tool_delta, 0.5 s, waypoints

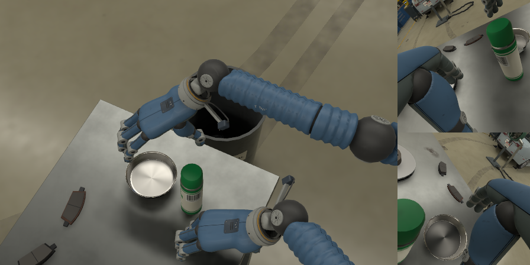R -78 1487 814, 0 100 0, -98 0 -21, 154, tips 27 -30 188, 37 180 190, 7 180 192, -22 181 186. L 79 1488 532, 0 100 0, 99 0 -12, 154, tips 26 17 196, 37 -167 199, 7 -168 200, -22 -169 194. Camera 2553, 1 86 50, 100 -2 0

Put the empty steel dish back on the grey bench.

R501499498500500500500t500500500i500500500m500501500r500500500 L500500500500500500500
